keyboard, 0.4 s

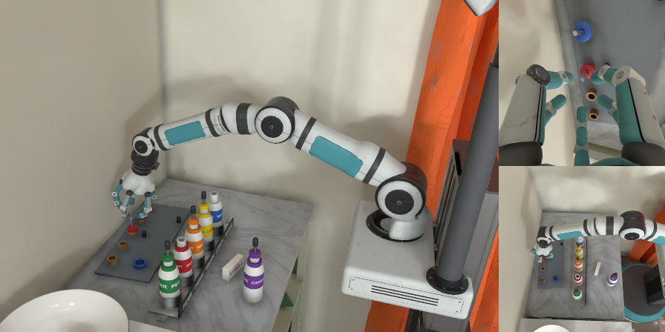R -336 876 1360, -26 96 9, 25 15 -95, 52, tips 0 -34 146, 32 -11 146, 20 27 146, -20 28 146, -32 -10 147. Base. Camera 995, 2 46 89, 100 -4 0

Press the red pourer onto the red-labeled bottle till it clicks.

> a5 f16 w7
